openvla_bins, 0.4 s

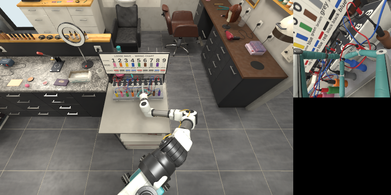R -40 -99 1275, -9 -61 79, 11 78 61, 15, tips 0 -14 167, 12 8 167, -12 7 167. Base. Head -42 57. Camera 2043, 0 -53 -85

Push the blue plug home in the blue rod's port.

128 127 128 128 128 128 8 128 133 128 124 126 128 131 126 128 128 128 128 128 128
